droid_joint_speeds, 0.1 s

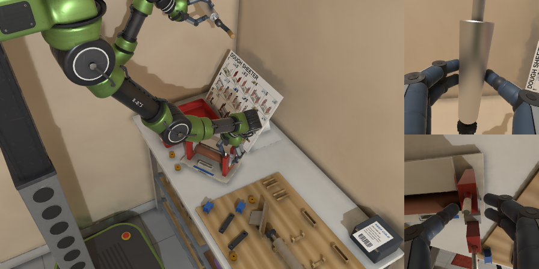R joints 1 27 45 35 -93 59, 575 -168 95, 0 0 -100, 42 -91 0, 34, tips 0 -27 146, 12 25 147, -12 25 147. L joints -7 19 128 5 -108 -4, 658 122 590, 95 -25 -17, -17 4 -98, 29, tips 0 24 144, 12 -22 146, -12 -22 146. Torso joints 830. Base. Camera -94 -996 1223, 39 61 -69, 84 -55 0

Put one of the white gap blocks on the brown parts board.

[0.00, 0.03, -0.05, 0.00, 0.02, -0.01, 0.72, 0.000, 0.000, 0.000, 0.000, 0.000, 0.000, 0.000, 0.000, 0.000, 0.00, 0.00, -0.01, 0.00, 0.00, 0.00, 0.89, 0.000, 0.000, 0.000, 0.000, 0.000, 0.000, 0.000, 0.000, 0.000, 0.000, 0.000, 0.000, 0.00]
